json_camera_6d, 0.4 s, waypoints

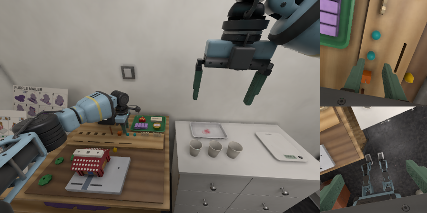R 149 -24 292, 0 84 54, 98 12 -18, 110. L -204 134 710, 0 85 53, -6 53 -84, 32. Base. Camera 579, 0 -84 -54
{"right": {"position": [0.149, -0.024, 0.292], "rotation": [0.213, -0.531, 0.820, 0.977, 0.116, -0.179], "gripper": 0.110}, "left": {"position": [-0.204, 0.134, 0.710], "rotation": [0.998, 0.030, -0.051, -0.059, 0.533, -0.844], "gripper": 0.032}, "base": [0.000, 0.000, 0.000]}

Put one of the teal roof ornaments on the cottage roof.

{"right": {"position": [0.149, -0.024, 0.291], "rotation": [0.213, -0.531, 0.820, 0.977, 0.116, -0.179], "gripper": 0.110}, "left": {"position": [-0.202, 0.167, 0.738], "rotation": [0.998, 0.036, -0.056, -0.067, 0.547, -0.834], "gripper": 0.032}, "base": [0.000, 0.000, 0.000]}
